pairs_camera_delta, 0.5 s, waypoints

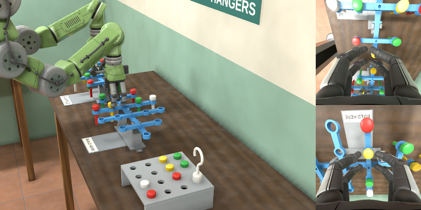R -159 -16 1530, 0 91 41, -38 -38 84, 31, tips 19 -23 147, 18 23 147, -18 24 147, -18 -23 146. L -249 -152 1734, 0 91 42, 92 -16 36, 3, tips 18 9 147, 18 -9 147, -18 -10 147, -18 10 147. Base. Camera 1584, 0 -91 -41

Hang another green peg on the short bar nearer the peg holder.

R: position x=+45 y=-1 z=-43 grip=-1 thumb thumb_x=+0 thumb_y=+0 thumb_z=+0 index index_x=+0 index_y=+0 index_z=+0 middle middle_x=+0 middle_y=+0 middle_z=+0 ring ring_x=+0 ring_y=+0 ring_z=+0 | L: position x=+39 y=+66 z=-124 rotation rx=-0.3 ry=+0.7 rz=-0.3 grip=-1 index index_x=+0 index_y=+0 index_z=+0 middle middle_x=+0 middle_y=+0 middle_z=+0 ring ring_x=+0 ring_y=+0 ring_z=+0 | base forward=+0 left=+0 turn_left=+0.0
